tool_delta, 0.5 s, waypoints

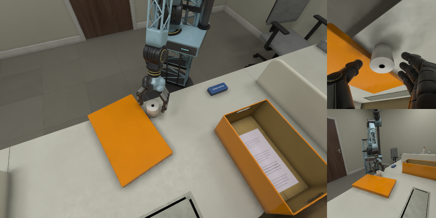R -43 706 480, -6 95 -31, 98 0 -18, 103, tips 0 -65 176, 30 62 178, 0 62 178, -30 62 178. Camera 793, 2 84 54, 100 -2 0

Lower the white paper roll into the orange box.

R503500524500500500491t500504500i500495500m500497500r500497500
